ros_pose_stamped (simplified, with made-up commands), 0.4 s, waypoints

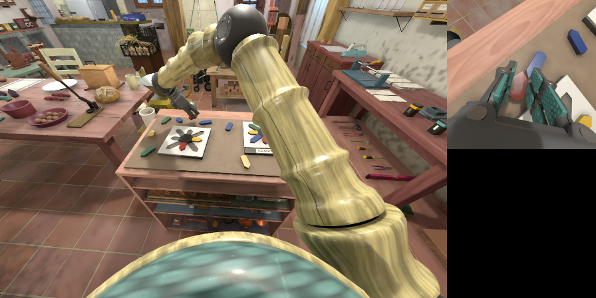R 906 46 90, 19 -50 -85, -93 -36 0, 28. Head -9 45. Camera 131 -12 553, 70 -11 -71, -15 -99 0
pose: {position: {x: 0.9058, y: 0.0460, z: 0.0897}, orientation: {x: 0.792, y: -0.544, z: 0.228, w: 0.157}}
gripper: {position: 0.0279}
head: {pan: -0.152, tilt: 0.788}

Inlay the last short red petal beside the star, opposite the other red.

pose: {position: {x: 0.8519, y: 0.0603, z: 0.0964}, orientation: {x: 0.900, y: -0.340, z: 0.257, w: 0.097}}
gripper: {position: 0.0000}
